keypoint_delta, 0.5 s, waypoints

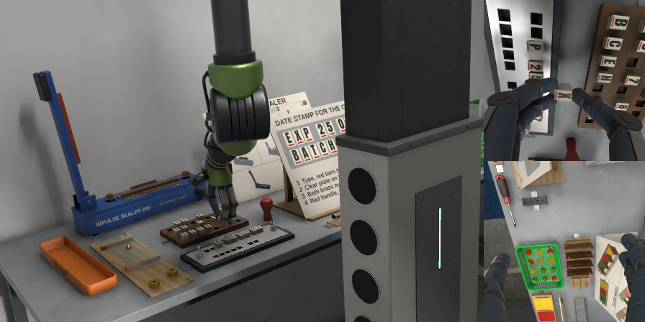R 461 243 1892, 0 100 0, -57 0 82, 126, tips 0 -75 146, 12 74 147, -12 74 147. L -100 539 1379, 0 100 0, -57 0 82, 15, tips 0 16 145, 12 -16 146, -12 -16 147. Base. Camera 605, -2 28 96, 100 9 0

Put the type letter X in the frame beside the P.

R500500500500500501500500501 L474513429507500489491500512t500497499i500502499m500503499 B501501500
